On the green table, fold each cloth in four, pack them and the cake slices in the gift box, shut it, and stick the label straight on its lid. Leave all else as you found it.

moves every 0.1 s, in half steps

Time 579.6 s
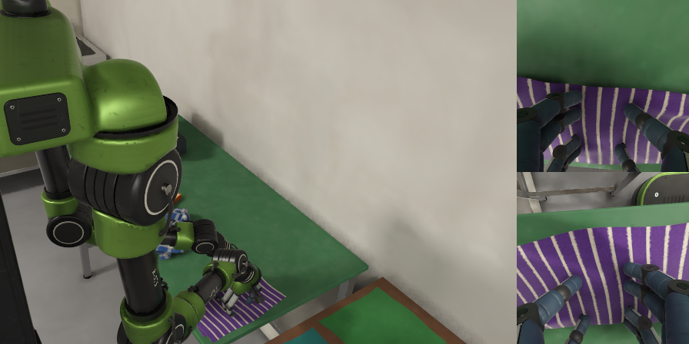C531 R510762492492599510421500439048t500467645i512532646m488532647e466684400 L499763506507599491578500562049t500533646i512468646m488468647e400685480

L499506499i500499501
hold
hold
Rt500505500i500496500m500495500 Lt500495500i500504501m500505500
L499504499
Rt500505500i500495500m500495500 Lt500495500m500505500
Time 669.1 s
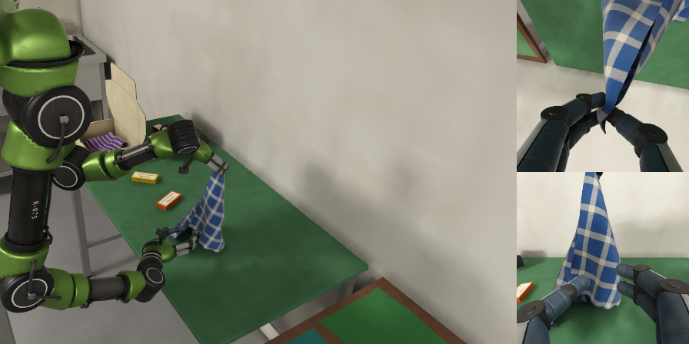C531 R467728529560500580580501440031t500476645i512523646m488523646e394681425 L489686556562572532443512581000t500503645i512497647m488497647e385678530

R508494485499510499500 L527496459496500493500
R508494485499510499500 L527496456495500494500
R508496485500510500500 L527496456495500494500
R508496485500510500500 L527496459496500493500
R508496485500512500500 L527498459496500493500
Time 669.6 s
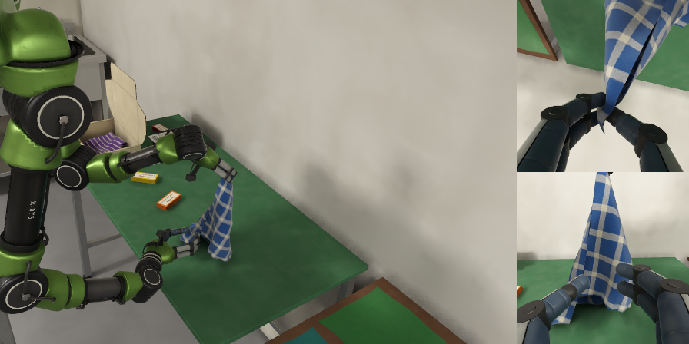C531 R469728526566500575575500434031t500476645i512523646m488523646e392680423 L496686547565570530444518581000t500503645i512497647m488497647e390676528

R508496485500512500500 L527496459496500493500
R509496486500510500500 L525496459495500494500
R508496488500508500500 L521496464495500494500
R505496490500508500500 L515498472
L509498483
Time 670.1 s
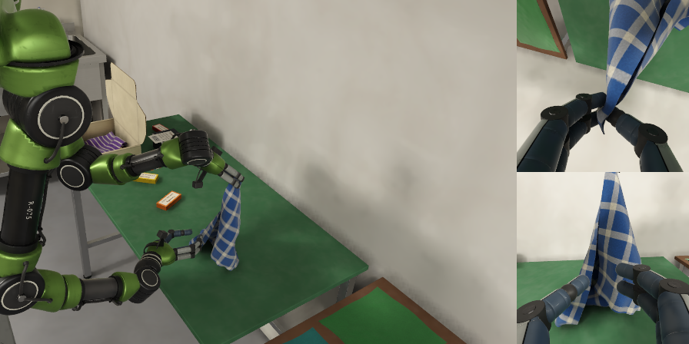C531 R471727523571501570570500429031t500476645i512523646m488523646e391680422 L501685539568568528444522580000t500503645i512497647m488497647e394674525

R499498499
hold
hold
hold
hold
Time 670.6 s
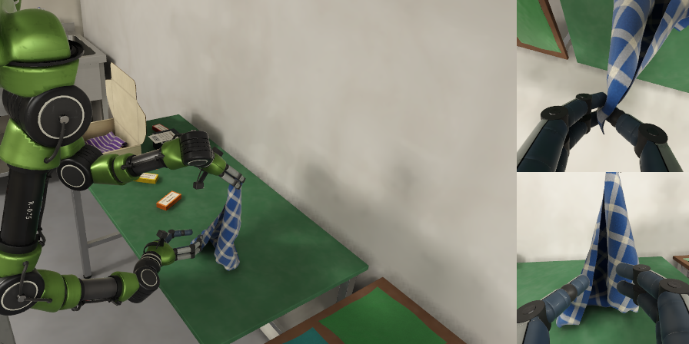C531 R472727523572501570570500428031t500476645i512523646m488523646e391680422 L502685538568568528444522580000t500503645i512497647m488497647e394673524

hold
hold
hold
hold
hold
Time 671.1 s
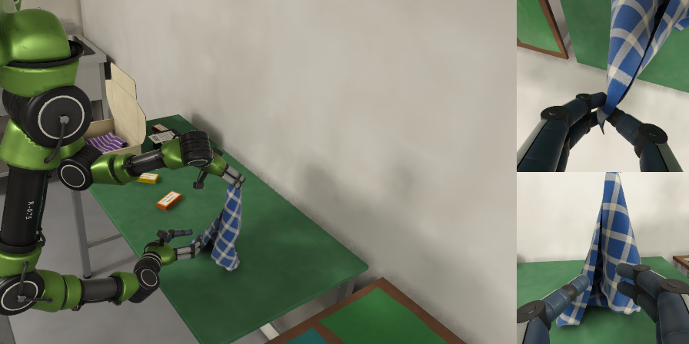C531 R472727523572501570570500428031t500476645i512523646m488523646e391680422 L502685538568568528444522580000t500503645i512497647m488497647e394673524

hold
hold
hold
hold
hold
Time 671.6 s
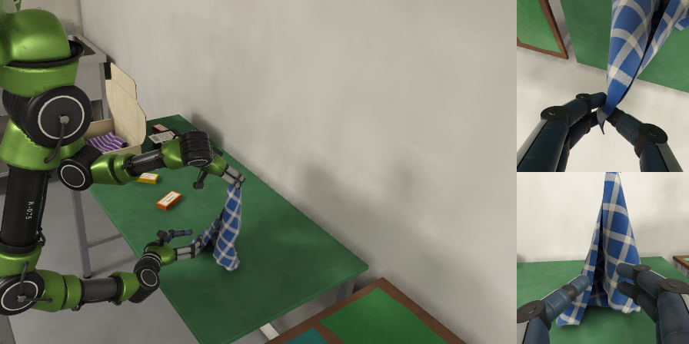C531 R472727523572501570570500428031t500476645i512523646m488523646e391680422 L502685538568568528444522580000t500503645i512497647m488497647e394673524

hold
hold
hold
hold
hold
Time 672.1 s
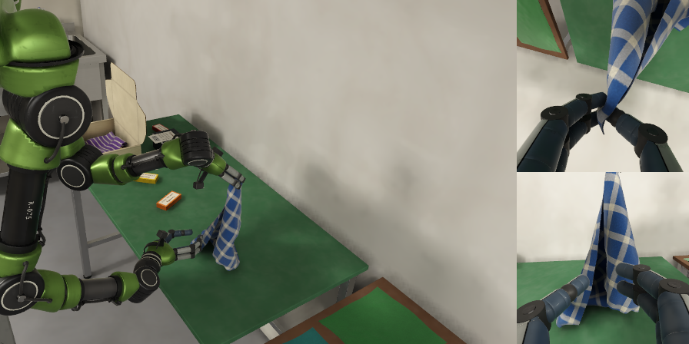C531 R472727523572501570570500428031t500476645i512523646m488523646e391680422 L502685538568568528444522580000t500503645i512497647m488497647e394673524

hold
hold
hold
hold
hold
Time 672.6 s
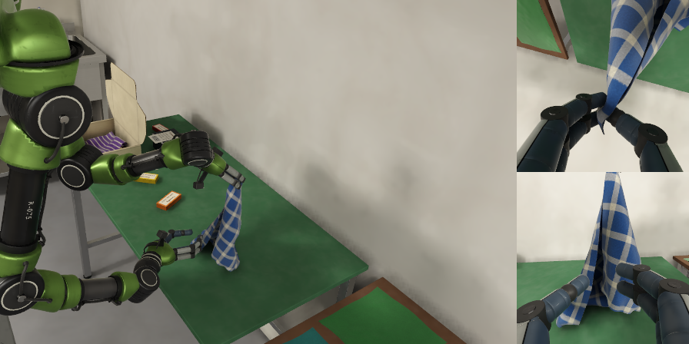C531 R472727523572501570570500428031t500476645i512523646m488523646e391680422 L502685538568568528444522580000t500503645i512497647m488497647e394673524

hold
hold
hold
hold
hold
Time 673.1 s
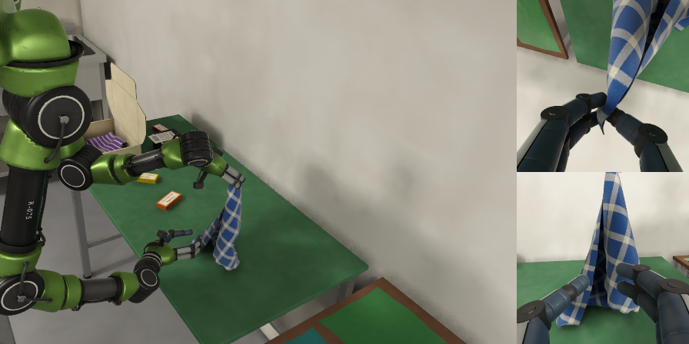C531 R472727523572501570570500428031t500476645i512523646m488523646e391680422 L502685538568568528444522580000t500503645i512497647m488497647e394673524

hold
hold
hold
hold
hold
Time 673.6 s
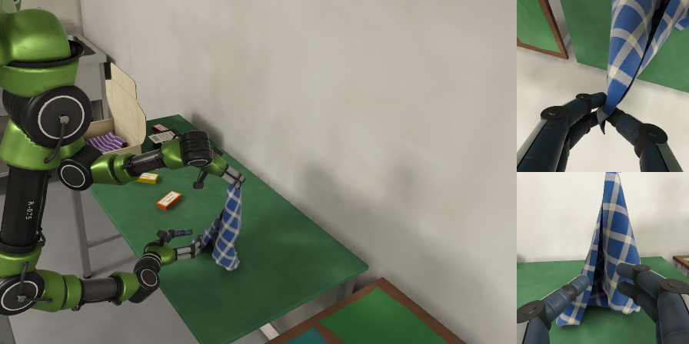C531 R472727523572501570570500428031t500476645i512523646m488523646e391680422 L502685538568568528444522580000t500503645i512497647m488497647e394673524

hold
hold
hold
hold
hold
hold
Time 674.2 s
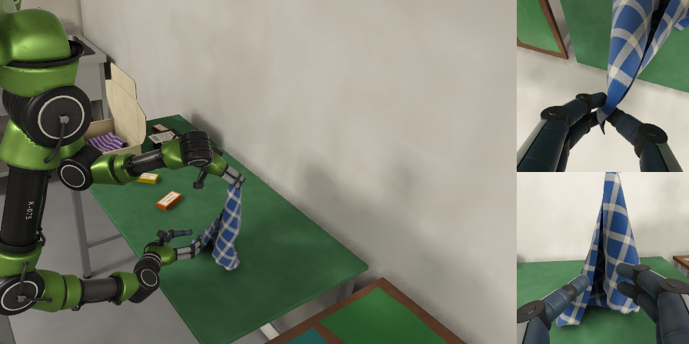C531 R472727523572501570570500428031t500476645i512523646m488523646e391680422 L502685538568568528444522580000t500503645i512497647m488497647e394673524

hold
hold
hold
hold
hold
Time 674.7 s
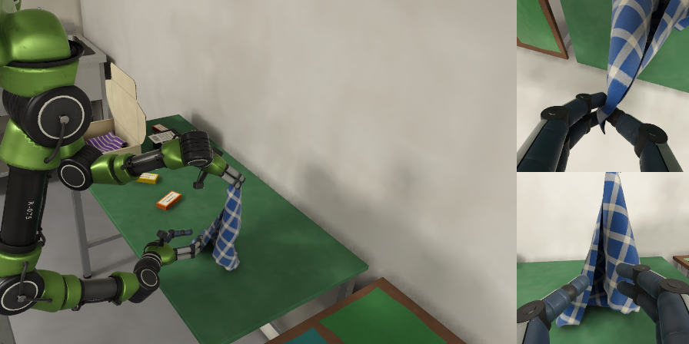C531 R472727523572501570570500428031t500476645i512523646m488523646e391680422 L502685538568568528444522580000t500503645i512497647m488497647e394673524

hold
hold
hold
hold
hold
hold
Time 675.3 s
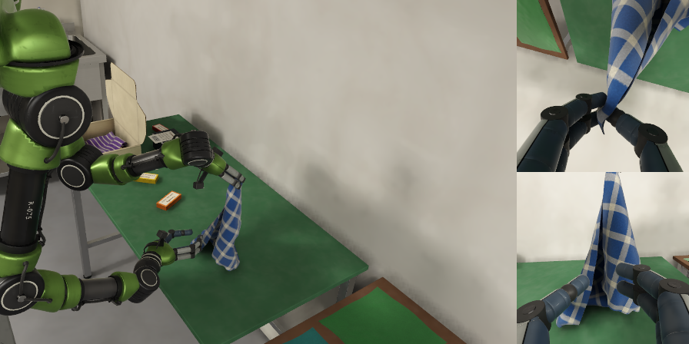C531 R472727523572501570570500428031t500476645i512523646m488523646e391680422 L502685538568568528444522580000t500503645i512497647m488497647e394673524

hold
hold
hold
hold
hold
hold
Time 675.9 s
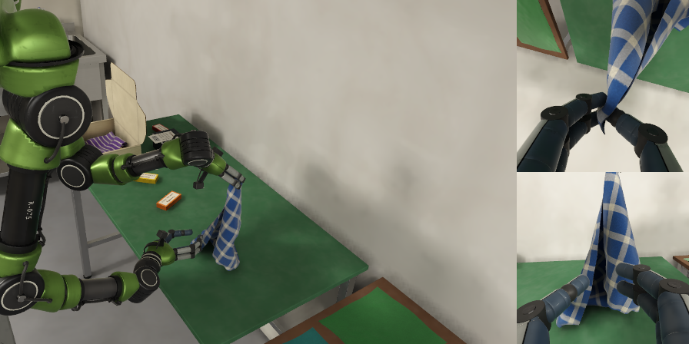C531 R472727523572501570570500428031t500476645i512523646m488523646e391680422 L502685538568568528444522580000t500503645i512497647m488497647e394673524

hold
hold
hold
hold
hold
hold
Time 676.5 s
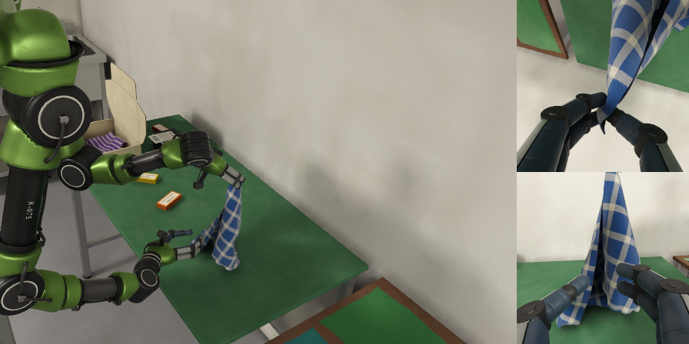C531 R472727523572501570570500428031t500476645i512523646m488523646e391680422 L502685538568568528444522580000t500503645i512497647m488497647e394673524

hold
hold
hold
hold
R497498500501498499500 L494494503501500499500
R499498499 L494488505
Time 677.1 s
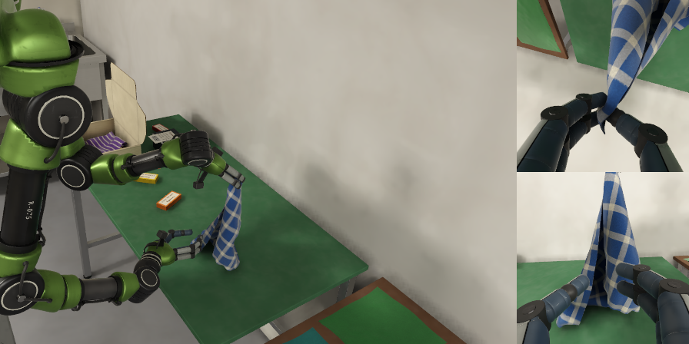C531 R472727523571500570570500429031t500476645i512523646m488523646e391680422 L502685539568568529444522580000t500503645i512497647m488497647e394673524

R500500497500496500500 L491480508503500497500
R499500496500494500500 L490476512503500494500
R499500496499494499500 L488472514503500494500
R499500496499494499500 L487470515503500494500
R500498497500494500500 L485470513504500496500
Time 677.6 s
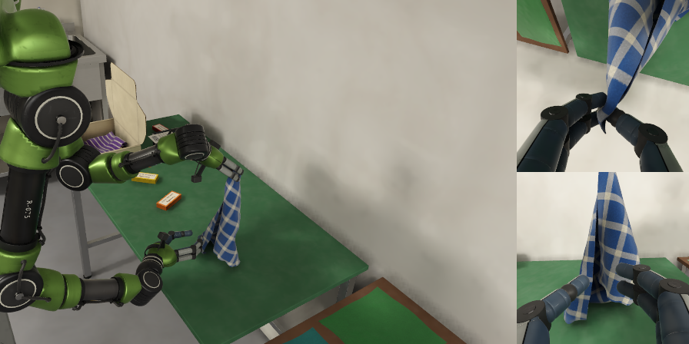C531 R472727522569500573573500431031t500476645i512523646m488523646e390680424 L500680541570565530445522580000t500503645i512497647m488497647e393674525

R502500496500492500500 L484472515504500496500
R502498496501492499500 L485474516504500496500
R502498496501490499500 L485472516504500496500
R500498497500490500500 L485472516504500496500
R500498497500490500500 L485472516504500496500
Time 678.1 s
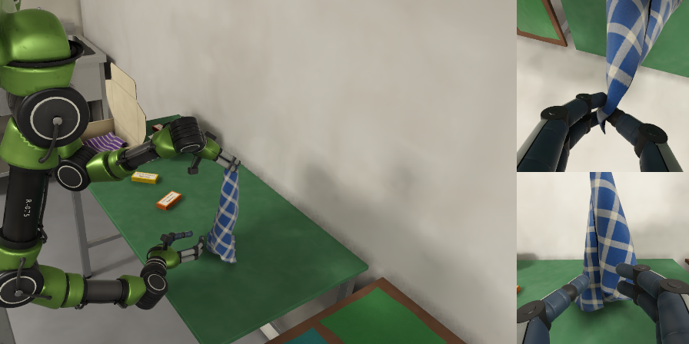C531 R472727521564500577577500436031t500476645i512523646m488523646e389680427 L497674544572562532446521581000t500503645i512497647m488497647e392675526

R500500497500490500500 L485474516504500496500
R502500496500490500500 L485474516
R500498497500492500500 L487478515504500499500
R500498497500494500500 L487482512504500499500
hold
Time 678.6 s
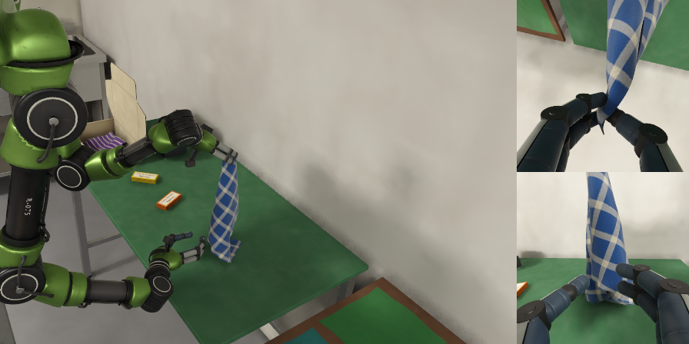C531 R473727520559500581581500441031t500476645i512523646m488523646e390681430 L495669548572560533446519582000t500503645i512497647m488497647e391676527

L494494503
hold
hold
hold
hold
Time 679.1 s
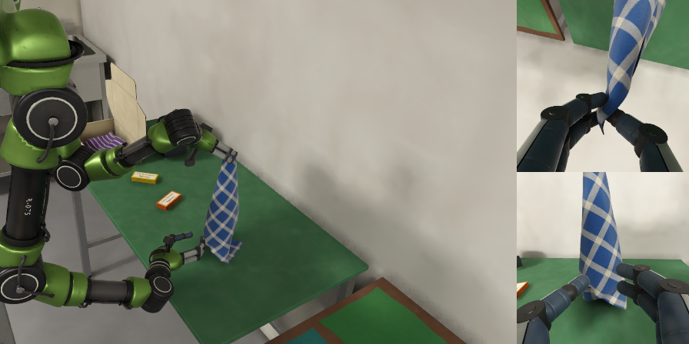C531 R473727520559500581581500441031t500476645i512523646m488523646e390681431 L495669548572560534446519582000t500503645i512497647m488497647e390676527

hold
hold
hold
hold
hold
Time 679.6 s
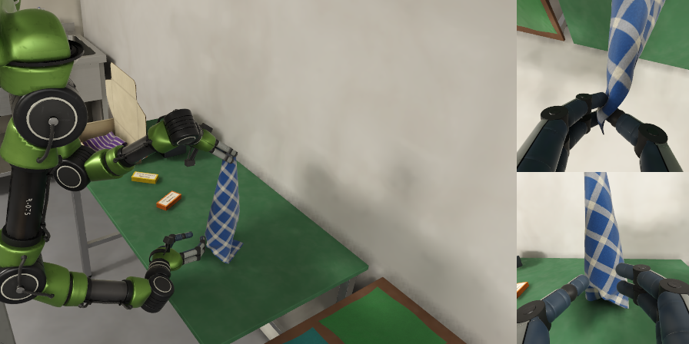C531 R473727520559500581581500441031t500476645i512523646m488523646e390681431 L495669548573560534446519582000t500503645i512497647m488497647e390676527

hold
hold
hold
hold
hold
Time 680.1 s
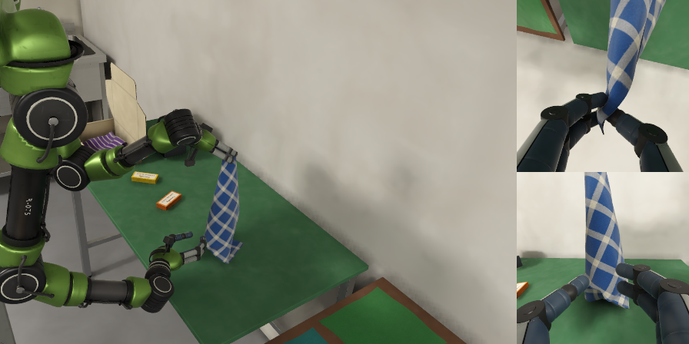C531 R473727520559500581581500441031t500476645i512523646m488523646e390681431 L495669548573560534446519582000t500503645i512497647m488497647e390676527

hold
hold
hold
hold
hold
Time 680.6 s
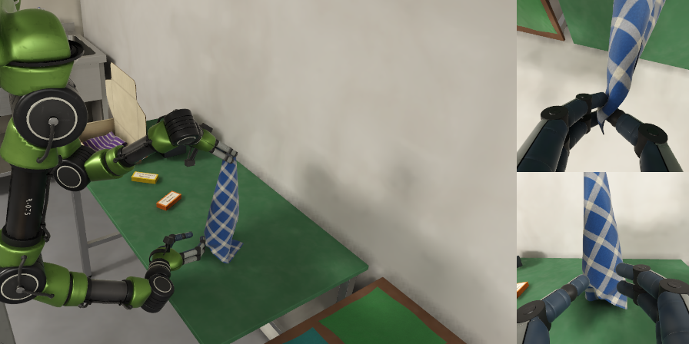C531 R473727520559500581581500441031t500476645i512523646m488523646e390681431 L495669548573560534446519582000t500503645i512497647m488497647e390676527

hold
hold
hold
hold
hold
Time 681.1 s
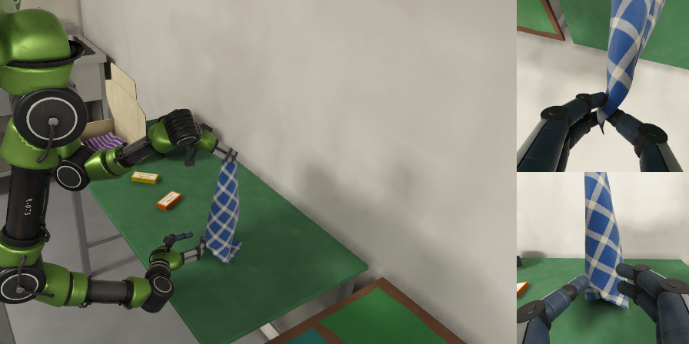C531 R473727520559500581581500441031t500476645i512523646m488523646e390681431 L495669548573560534446519582000t500503645i512497647m488497647e390676527

hold
hold
hold
L496498501497498497500
L496498501493496495500
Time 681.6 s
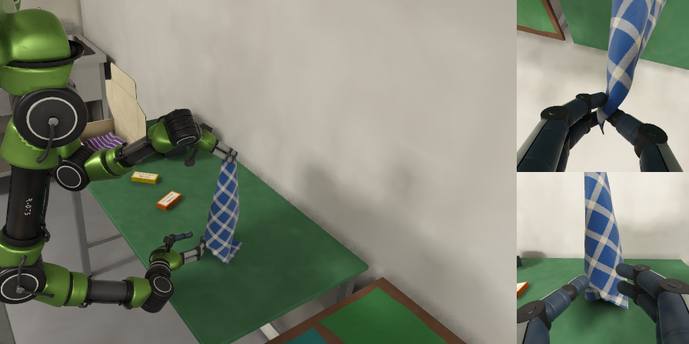C531 R473727520559500581581500441031t500476645i512523646m488523646e390681431 L495669548573560534446520582000t500503645i512497647m488497647e390676527

L494498503489492491500
L494498503485490489500
L494498503484488488500
L496498504482486486500
L496498504482486486500
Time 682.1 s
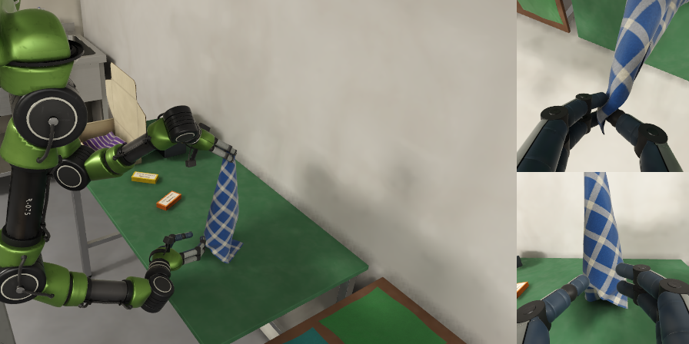C531 R473727520559500581581500441031t500476645i512523646m488523646e390681431 L495669548575558533442533574000t500503645i512497647m488498647e390676527

L494498503482486486500
L494498503482486486500
L494498503482486486500
L494498503481486488500
L494498503481486488500
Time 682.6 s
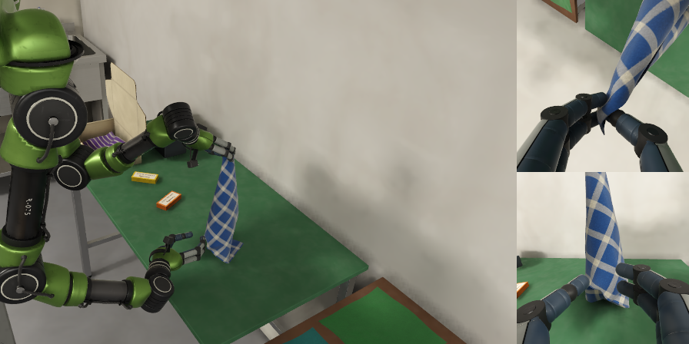C531 R473727520559500581581500441031t500476645i512523646m488523646e390681431 L494669549577555533438548562000t500503645i512497646m488498646e390676528

L496498501482486486500
L496498501482486486500
L494498503482486486500
L496496504482486486500
L496496504482488486500
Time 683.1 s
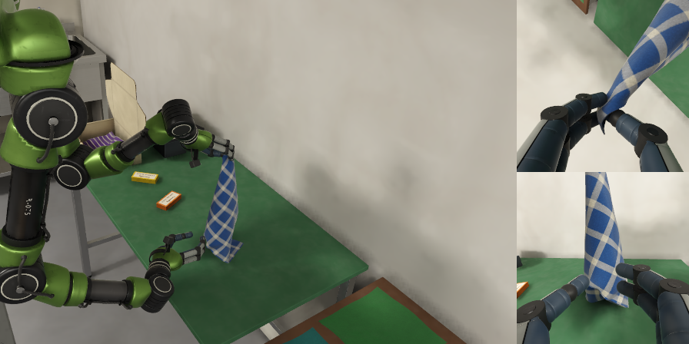C531 R473727520559500581581500441031t500476645i512523646m488523646e390681431 L494669549578552535438560550000t500503645i512497647m488498646e389676529

L496498504481488488500
L494498503481488488500
L494498503481488488500
L494498503481488488500
L494498503481488488500
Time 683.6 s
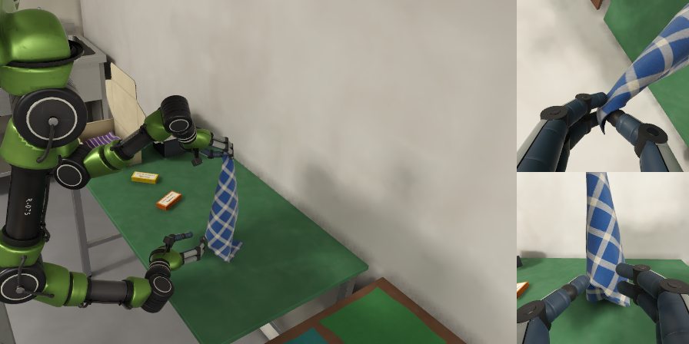C531 R473727520559500581581500441031t500476645i512523646m488523646e390681431 L493668550580549535440573534000t500503645i512496646m488498646e388677530

L494498503481488488500
L494498503481488488500
L494498503479488486500
L494496503479488486500
L494496503479488486500
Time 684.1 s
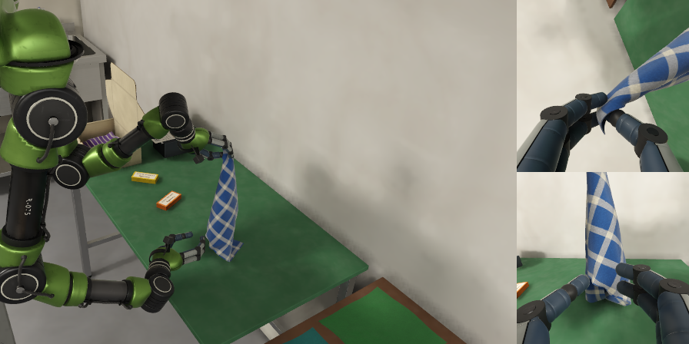C531 R473727520559500581581500441031t500476645i512523646m488523646e390681431 L493668551581547535445582518000t500503645i512496646m488498646e387677531

L497496503482488486500
L497498503482488486500
L496498501481490488500
L494498503479490486500
L494496503479488486500
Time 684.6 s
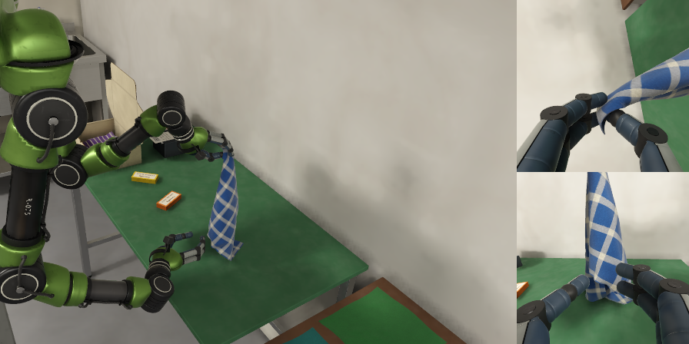C531 R473727520559500581581500441031t500476645i512523646m488523646e390681431 L493668551582544535452587503000t500503645i512496646m488498646e385678532

L494496503481488488500
L496496501481488488500
L496498501481490488500
L496498501481490488500
L494498503484490488500
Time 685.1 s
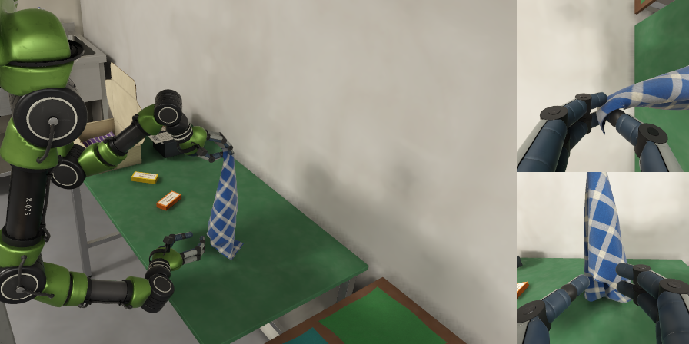C531 R473727520559500581581500441031t500476645i512523646m488523646e390681431 L492667552583542536460591487000t500503645i512496647m488498646e383679533

L496498501486492491500
L496498501
hold
hold
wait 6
R499500499t500496500i500504500m500504500 L499498496
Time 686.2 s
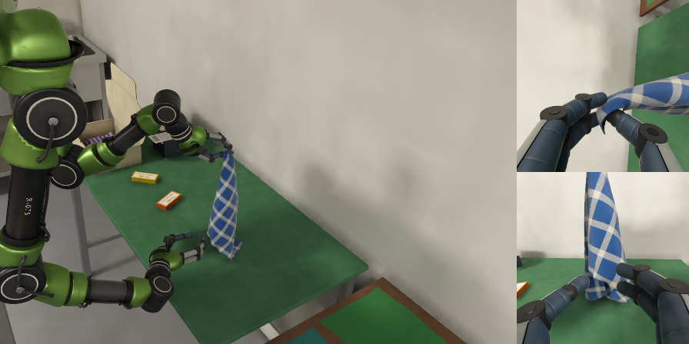C531 R473727520559500581581500441031t500476645i512523646m488523646e390681431 L492667552584541537464591480000t500503645i512496647m488498646e382679534

R501500499499502499500 L503498492500502500500
R503500497499504499500 L506498486501504499500
R504500496500506500500 L509500483501506499500
R505500493500508500500 L511500479501506499500
R505500493500508500500 L512500478500506500500
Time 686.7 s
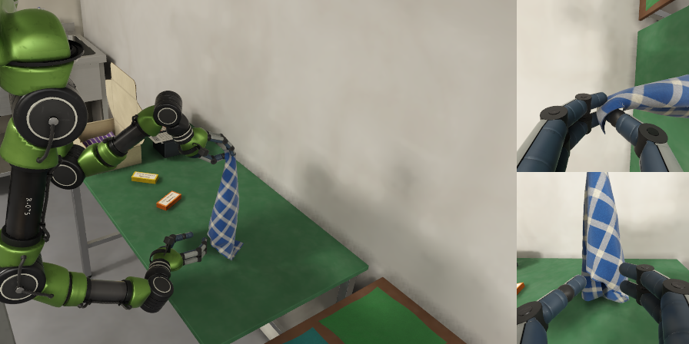C531 R474727520560500580580500440038t500472645i512527647m488527646e390681430 L494667550585540535464592482000t500503645i512496647m488498646e383679533

R506500495500510500500 L512498478500506500500
R506500495500510500500 L512498478501506499500
R506500495500508500500 L512500481501508499500
R505500493500508500500 L512500481501508499500
R506500495500508500500 L512498481501508499500
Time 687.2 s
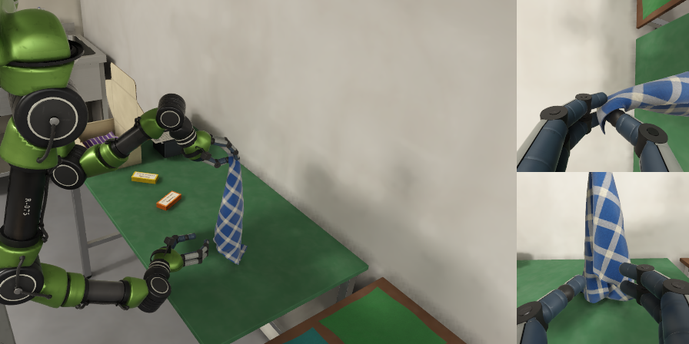C531 R476728518566500575575500434038t500472645i512527647m488527646e389681429 L497668545586540531464592484000t500503645i512496646m488498647e384678532

R504500496500508500500 L512498478501506499500
R504500496499508499500 L512500478501506501500
R505502493500510500500 L512500478501506501500
R505502493500510500500 L512498478501508501500
R505502493500508500500 L511498479501508499500
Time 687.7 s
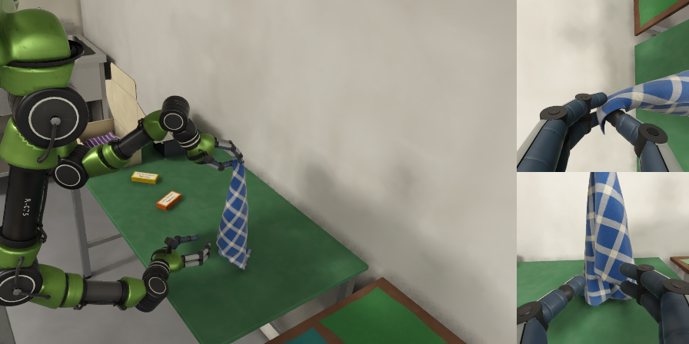C531 R478728517571500571571500429038t500472645i512527647m488527646e389680428 L501668540588540527462592487000t500503645i512496646m488498647e387678531

R506500495500508500500 L512498481501508499500
R506500495500508500500 L512500481501506499500
R504500496500508500500 L511498482501506499500
L506498486
R501498499 L503498492500504500500
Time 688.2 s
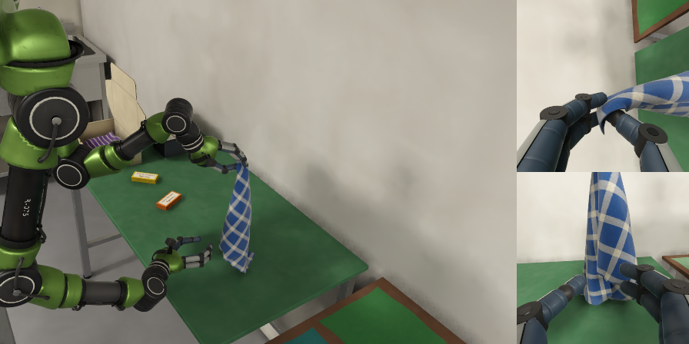C531 R479728516574500567567500426038t500472645i512527647m488527646e389680427 L504668536589539524463592490000t500503645i512496646m488498647e388677530

hold
R499498499
hold
hold
hold
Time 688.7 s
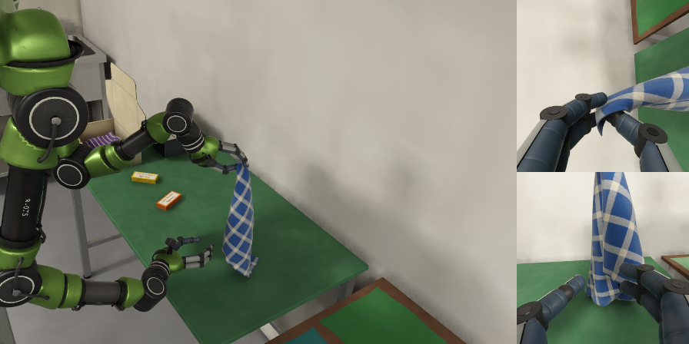C531 R479728516575500567567500425038t500472645i512527647m488527646e389680427 L504668536589539523462592490000t500503645i512496646m488498646e389677530

hold
R497498500
hold
hold
hold
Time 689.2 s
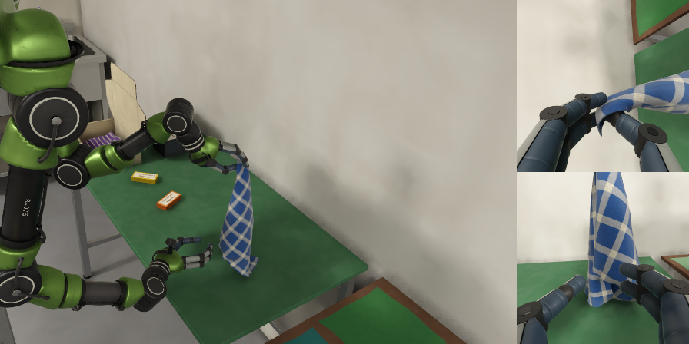C531 R479728516575500567567500425038t500472645i512527647m488527646e389680427 L504668536589539523462592490000t500503645i512496646m488498646e389677530

hold
hold
hold
hold
hold
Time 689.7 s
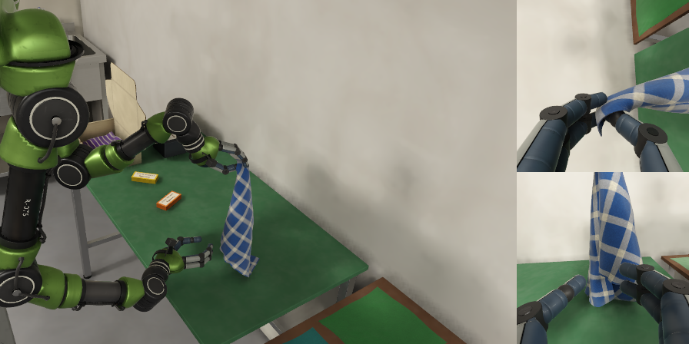C531 R479728516575500567567500425038t500472645i512527647m488527646e389680427 L504668536589539523462592490000t500503645i512496646m488498646e389677530

hold
hold
hold
hold
hold
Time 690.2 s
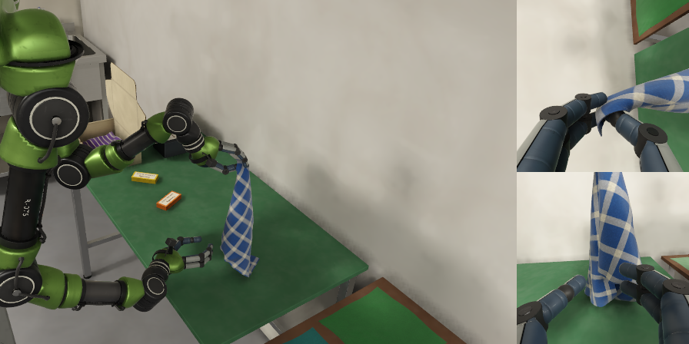C531 R479728516575500567567500425038t500472645i512527647m488527646e389680427 L504668536589539523462592490000t500503645i512496646m488498646e389677530

hold
hold
hold
hold
hold
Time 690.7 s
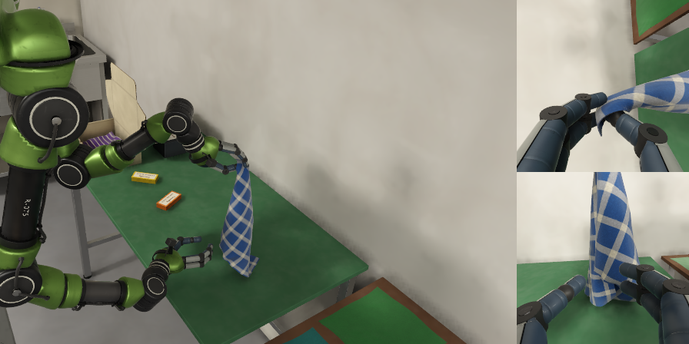C531 R479728516575500567567500425038t500472645i512527647m488527646e389680427 L504668536589539523462592490000t500503645i512496646m488498646e389677530

hold
hold
hold
hold
hold
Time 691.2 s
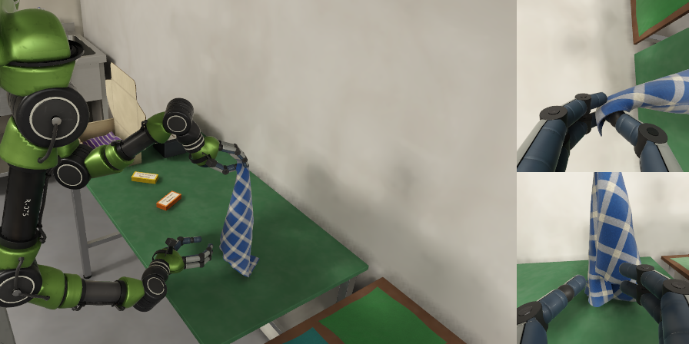C531 R479728516575500567567500425038t500472645i512527647m488527646e389680427 L504668536589539523462592490000t500503645i512496646m488498646e389677530

hold
hold
hold
hold
hold
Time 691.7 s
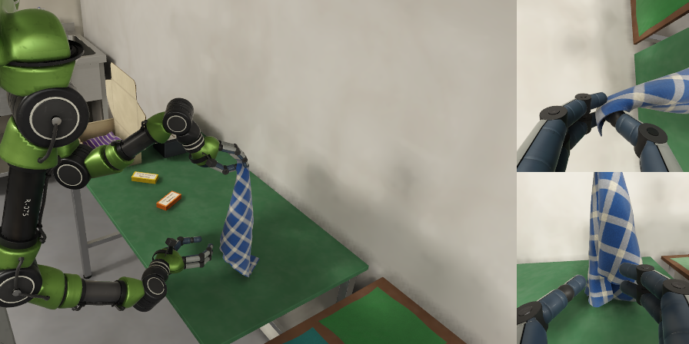C531 R479728516575500567567500425038t500472645i512527647m488527646e389680427 L504668536589539523462592490000t500503645i512496646m488498646e389677530

R501500504500504500500t500493500i500507500m500507500
R505500512500506500500
R512502519499510501500
R517502525499514501500
R520504528499516501500
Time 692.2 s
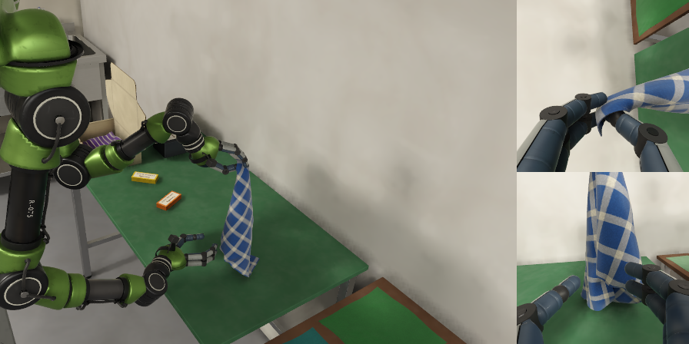C531 R482729519579501562562500421052t500465645i512534647m488534646e391681426 L504668536589539523462592490000t500503645i512496646m488498646e389677530

R520504528499518501500
R523502528497518503500
R523502525497516503500
R524502524497514503500
R526502522497512503500
